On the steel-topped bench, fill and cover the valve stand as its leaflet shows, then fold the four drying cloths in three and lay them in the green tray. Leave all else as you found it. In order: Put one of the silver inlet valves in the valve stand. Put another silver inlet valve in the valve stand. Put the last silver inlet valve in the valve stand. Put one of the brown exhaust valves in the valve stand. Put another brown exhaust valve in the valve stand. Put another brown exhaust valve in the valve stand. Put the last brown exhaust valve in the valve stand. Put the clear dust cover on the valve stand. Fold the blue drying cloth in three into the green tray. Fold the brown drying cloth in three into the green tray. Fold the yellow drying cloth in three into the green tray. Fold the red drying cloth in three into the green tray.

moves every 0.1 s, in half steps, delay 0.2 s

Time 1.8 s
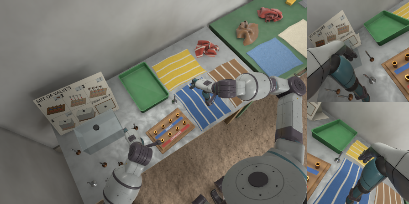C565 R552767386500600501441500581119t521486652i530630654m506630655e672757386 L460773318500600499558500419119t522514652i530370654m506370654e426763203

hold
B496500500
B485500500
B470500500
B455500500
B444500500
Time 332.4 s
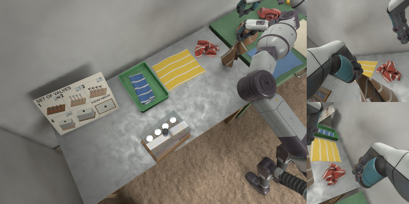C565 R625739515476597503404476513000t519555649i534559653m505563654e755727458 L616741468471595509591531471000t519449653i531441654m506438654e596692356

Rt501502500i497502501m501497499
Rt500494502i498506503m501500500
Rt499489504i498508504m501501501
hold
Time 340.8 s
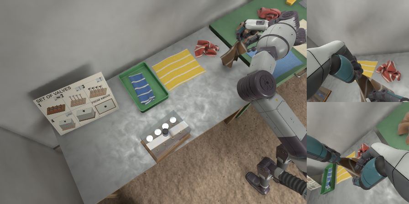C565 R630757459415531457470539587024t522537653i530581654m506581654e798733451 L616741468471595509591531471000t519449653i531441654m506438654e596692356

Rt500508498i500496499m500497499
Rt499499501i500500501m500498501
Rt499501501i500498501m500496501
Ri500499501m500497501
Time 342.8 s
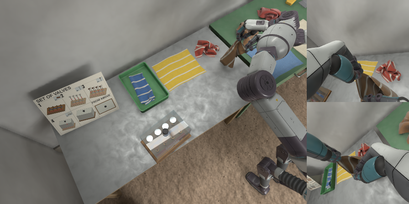C565 R629757459415530457470539587000t521551654i527565655m506561655e798733451 L616741468471595509591531471000t519449653i531441654m506438654e596692356

hold
hold
hold
hold
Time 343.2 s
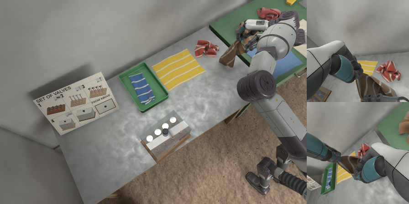C565 R629757459415530457470539587000t521551654i527565655m506561655e798733451 L616741468471595509591531471000t519449653i531441654m506438654e596692356

hold
hold
hold
hold
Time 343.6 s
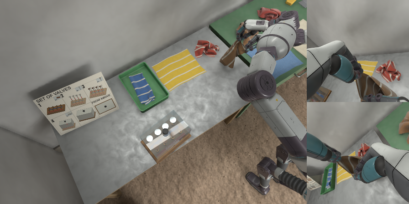C565 R629757459415530457470539587000t521551654i527565655m506561655e798733451 L616741468471595509591531471000t519449653i531441654m506438654e596692356

hold
hold
hold
hold
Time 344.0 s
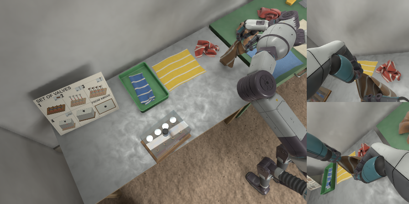C565 R629757459415530457470539587000t521551654i527565655m506561655e798733451 L616741468471595509591531471000t519449653i531441654m506438654e596692356

hold
hold
hold
hold
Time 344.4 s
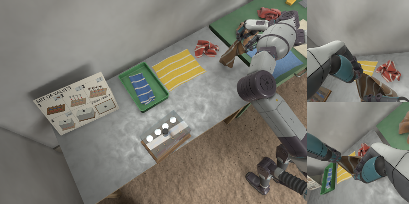C565 R629757459415530457470539587000t521551654i527565655m506561655e798733451 L616741468471595509591531471000t519449653i531441654m506438654e596692356

hold
hold
hold
hold
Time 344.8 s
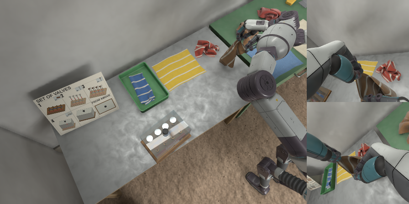C565 R629757459415530457470539587000t521551654i527565655m506561655e798733451 L616741468471595509591531471000t519449653i531441654m506438654e596692356

hold
hold
hold
hold
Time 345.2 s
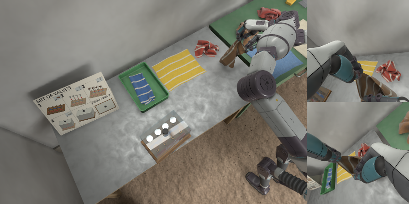C565 R629757459415530457470539587000t521551654i527565655m506561655e798733451 L616741468471595509591531471000t519449653i531441654m506438654e596692356

hold
hold
hold
hold
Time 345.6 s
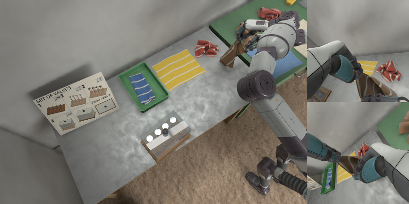C565 R629757459415530457470539587000t521551654i527565655m506561655e798733451 L616741468471595509591531471000t519449653i531441654m506438654e596692356

hold
hold
hold
Li498517492m501509495
Lt505484493i499507496m500501497
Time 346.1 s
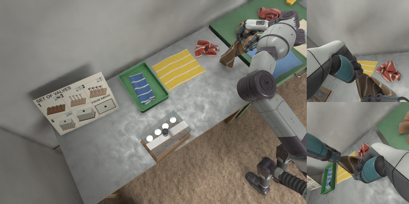C565 R629757459415530457470539587000t521551654i527565655m506561655e798733451 L616741468471595509591531471000t519449653i531441654m506438654e596692356

Lt503505499i500488501m500487500
Lt503518501i501480501m500482501
Lt503522502i500478501m501477501
Li499483500
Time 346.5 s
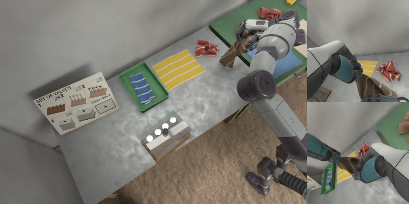C565 R629757459415530457470539587000t521551654i527565655m506561655e798733451 L616740468471595509591531471000t519449651i530436654m505432653e596692356

Lt500509500i499489500m500492500
hold
hold
hold
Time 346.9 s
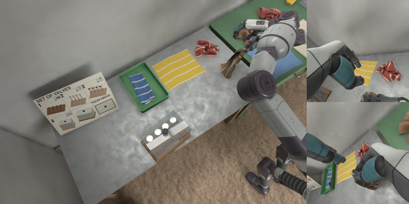C565 R629757459415530457470539587000t521551654i527565655m506561655e798733451 L616740468471595509591531471036t522470653i530415654m506413654e596692356

hold
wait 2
L499498499
R500498500 L496496499501500499500
R500492500503498500500 L490496493501502496500
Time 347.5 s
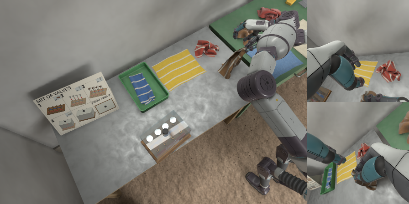C565 R629757459415530457470539587000t521551654i527565655m506561655e798733451 L616740468471595509591531471037t522471653i530413655m506413655e596692356

R500484503506496497500e499480499 L486498486504506493500e486502492
R500472503510492493500t504532486 L474498475507512487500e448504448
R500464503516488490500 L466494466511518483500e429510429
R500460500517486489500 L457488461513520479500e421518418
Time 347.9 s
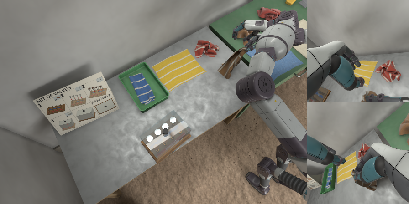C565 R630755459416532456469537587000t521551654i527565655m506561655e797730451 L614740466474596511591528470038t522471653i530413655m506413655e591692351

R499462499517488489500 L460490460513520479500e425524417
R499464501516488490500 L463492463511520480500e432526418
R500464503516488490500 L463492463513520482500e436530417
R499464501516486490500 L465494465513518482500e439536417
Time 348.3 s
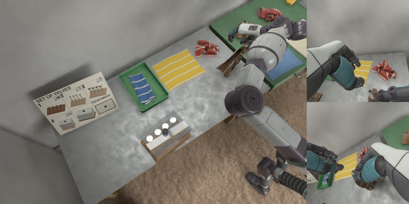C565 R630748459423543454464529588000t521551654i527565655m506561655e796724451 L607738459489597522589519459038t521471653i530413655m506413655e576696335

R497464500516486490500 L463496463511518480500e445536417
R493464499516486490500 L469500463511518480500
R494468497516488490500 L474506463513520479500
R496468499516488490500 L483510463513520479500
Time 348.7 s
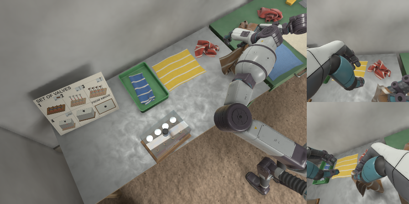C565 R630741459430553452457522588000t521552654i527565655m506561655e793719451 L601737452504595530585512449038t521471653i530413655m506413655e565703319

R496466499516488490500 L484514465511520480500
R496466499516486490500 L487514465511518480500
R494468497517486489500 L487518465511518480500
R496468499517488489500 L489518463511520480500e474546427
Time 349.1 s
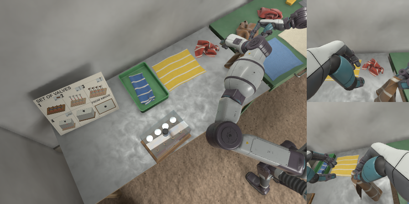C565 R629735459438563453451516586000t521551654i527565655m506561655e789715451 L598739445521591536579506439038t521471653i530413655m506413655e557713304

R494466497516488490500 L489518463511520480500e479544428
R494466497516486490500 L489516463511520480500e481544428
R496468499516486490500 L490520465511520480500e486546435
R494466497516488490500 L490518467513518479500e489544435
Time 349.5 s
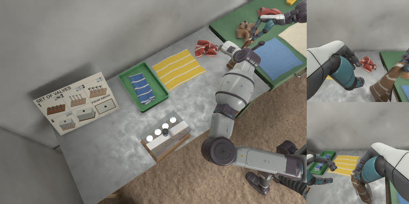C565 R629729459447572456445510583000t521551654i527565655m506561655e785711451 L597742438537584539570501429038t521471653i530413655m506413655e553722290

R496468499516488490500 L489520466513518479500
R496466496516486490500 L489518466511520480500
R496466496517486489500 L489518466511520480500
R494468497517488489500 L489518466511520480500
